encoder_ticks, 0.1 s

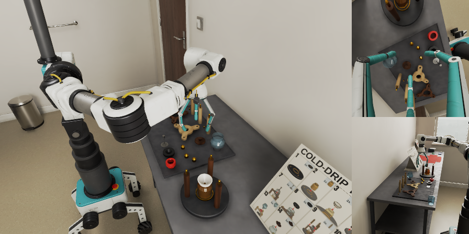R joints 107 64 -94 95 -85 96 86, 527 -326 952, -1 0 -100, -58 81 0, 93, tips 0 -53 199, 46 26 199, -46 26 200. Torso joints 284. Base. Camera 230 -982 1497, 25 78 -57, 94 -34 -5
3262,2773,976,3131,1084,3141,3025,93,0,-53,199,46,26,199,-46,26,200,284,0,0,2048

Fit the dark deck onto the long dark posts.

3234,2688,976,3156,1085,3107,3147,93,0,-53,199,46,27,199,-46,27,200,286,0,0,2048
